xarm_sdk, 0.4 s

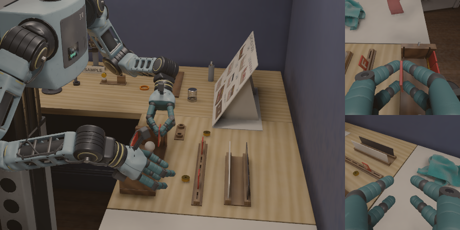R 451 -320 207, 67 47 -57, 57 -82 0, 24, tips 19 -20 131, 19 20 131, -19 20 131, -19 -20 131. L 372 -3 158, 7 -76 -65, -100 -9 0, 0, tips 18 6 131, 19 -9 132, -19 -8 130, -19 7 130. Base. Camera 668 -1361 895, -17 88 -44, 98 19 1
right.set_servo_cartesian([451.1, -319.9, 207.0, -179.9, -55.1, 34.9])
right.set_gripper_position(183)
right.move_thumb(18.6, -20.5, 130.8)
right.move_index(18.6, 19.8, 130.9)
right.move_middle(-18.6, 20.2, 130.8)
right.move_ring(-18.6, -19.9, 131.0)
left.set_servo_cartesian([372.3, -3.1, 158.3, -179.7, -49.6, -84.9])
left.set_gripper_position(0)
left.move_thumb(18.5, 5.6, 131.5)
left.move_index(18.6, -9.3, 131.7)
left.move_middle(-18.6, -8.4, 130.4)
left.move_ring(-18.6, 7.0, 130.2)
base.move(0.0, 0.0, 0.0)

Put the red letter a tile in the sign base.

right.set_servo_cartesian([451.2, -319.9, 207.0, -180.0, -55.0, 34.9])
right.set_gripper_position(184)
right.move_thumb(18.6, -20.5, 130.7)
right.move_index(18.6, 19.9, 130.9)
right.move_middle(-18.6, 20.3, 130.8)
right.move_ring(-18.6, -20.0, 130.9)
left.set_servo_cartesian([281.2, -12.8, 127.0, -179.9, -50.2, -85.7])
left.move_thumb(18.5, -3.7, 127.4)
left.move_index(18.6, 5.5, 125.3)
left.move_middle(-18.6, 3.1, 125.1)
left.move_ring(-18.6, -3.8, 124.8)
